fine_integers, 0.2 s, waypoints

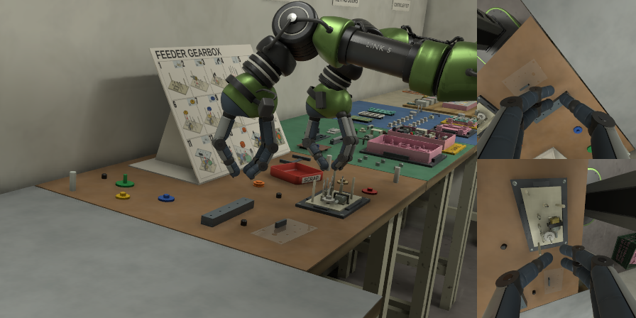R 352 36 94, -24 17 -96, -97 -1 24, 10, tips 0 -14 145, 12 13 147, -12 13 147. L 406 283 118, 0 0 -100, 71 71 0, 8, tips 0 13 146, 12 -12 146, -12 -12 147. Base. Camera -87 1169 391, 48 -84 -25, -86 -51 9
35152,3596,9402,21537,-21661,-4473,1031,0,-1425,14514,1152,1317,14667,-1151,1317,14681,40566,28325,11836,-12063,-29004,-41,791,0,1334,14596,1152,-1164,14617,-1152,-1168,14675,0,0,0

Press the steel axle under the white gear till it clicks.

35094,3591,7713,21315,-21346,-5382,999,0,-1480,14568,1151,1394,14644,-1151,1337,14651,40525,28305,11822,-12063,-29002,-47,820,0,1377,14645,1152,-1171,14707,-1151,-1189,14684,-49,30,0
